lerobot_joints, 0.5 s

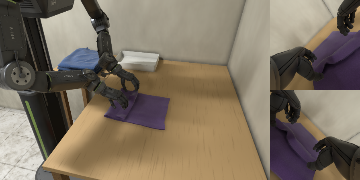R joints 7 28 -70 93 -41 -55 90, 371 -64 51, 27 3 -96, 96 9 27, 42, tips 13 12 105, 18 66 105, 4 68 106, -11 66 102, -23 68 92. L joints 11 31 -73 93 -38 -53 91, 388 81 53, 27 -4 -96, -96 11 -27, 45, tips 13 -10 105, 18 -68 106, 3 -67 105, -11 -66 102, -23 -69 93. Torso joints 940. Base. Camera 610 -766 612, -19 82 -54, 97 23 0
{"right_j1.pos": 7.3, "right_j2.pos": 27.7, "right_j3.pos": -70.5, "right_j4.pos": 93.4, "right_j5.pos": -41.2, "right_j6.pos": -55.1, "right_j7.pos": 89.8, "right_grip.pos": 52, "right_thumb_x.pos": 12.8, "right_thumb_y.pos": 12.4, "right_thumb_z.pos": 104.8, "right_index_x.pos": 17.8, "right_index_y.pos": 66.1, "right_index_z.pos": 105.5, "right_middle_x.pos": 3.6, "right_middle_y.pos": 68.4, "right_middle_z.pos": 105.5, "right_ring_x.pos": -10.9, "right_ring_y.pos": 65.6, "right_ring_z.pos": 102.3, "right_little_x.pos": -23.1, "right_little_y.pos": 68.5, "right_little_z.pos": 92.2, "left_j1.pos": 11.4, "left_j2.pos": 31.0, "left_j3.pos": -72.9, "left_j4.pos": 93.4, "left_j5.pos": -38.0, "left_j6.pos": -52.9, "left_j7.pos": 91.3, "left_grip.pos": 56, "left_thumb_x.pos": 12.6, "left_thumb_y.pos": -10.3, "left_thumb_z.pos": 104.9, "left_index_x.pos": 17.5, "left_index_y.pos": -68.2, "left_index_z.pos": 105.6, "left_middle_x.pos": 3.2, "left_middle_y.pos": -67.4, "left_middle_z.pos": 105.4, "left_ring_x.pos": -10.8, "left_ring_y.pos": -65.8, "left_ring_z.pos": 102.5, "left_little_x.pos": -22.6, "left_little_y.pos": -68.8, "left_little_z.pos": 93.4, "t1.pos": 940.1, "forward.pos": 0.0, "left.pos": 0.0, "turn_left.pos": 0.0}

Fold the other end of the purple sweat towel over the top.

{"right_j1.pos": 6.4, "right_j2.pos": 28.3, "right_j3.pos": -70.2, "right_j4.pos": 95.7, "right_j5.pos": -37.6, "right_j6.pos": -57.1, "right_j7.pos": 87.4, "right_grip.pos": 34, "right_thumb_x.pos": 12.8, "right_thumb_y.pos": 20.7, "right_thumb_z.pos": 103.8, "right_index_x.pos": 17.8, "right_index_y.pos": 59.1, "right_index_z.pos": 105.5, "right_middle_x.pos": 3.6, "right_middle_y.pos": 61.2, "right_middle_z.pos": 104.5, "right_ring_x.pos": -10.8, "right_ring_y.pos": 57.2, "right_ring_z.pos": 102.3, "right_little_x.pos": -22.9, "right_little_y.pos": 60.4, "right_little_z.pos": 92.1, "left_j1.pos": 10.1, "left_j2.pos": 31.7, "left_j3.pos": -72.6, "left_j4.pos": 96.1, "left_j5.pos": -34.9, "left_j6.pos": -55.7, "left_j7.pos": 89.3, "left_grip.pos": 35, "left_thumb_x.pos": 12.6, "left_thumb_y.pos": -18.4, "left_thumb_z.pos": 104.9, "left_index_x.pos": 17.5, "left_index_y.pos": -58.3, "left_index_z.pos": 105.7, "left_middle_x.pos": 3.2, "left_middle_y.pos": -57.8, "left_middle_z.pos": 105.4, "left_ring_x.pos": -10.9, "left_ring_y.pos": -58.1, "left_ring_z.pos": 102.5, "left_little_x.pos": -22.7, "left_little_y.pos": -75.5, "left_little_z.pos": 91.5, "t1.pos": 940.1, "forward.pos": 0.0, "left.pos": 0.0, "turn_left.pos": 0.0}
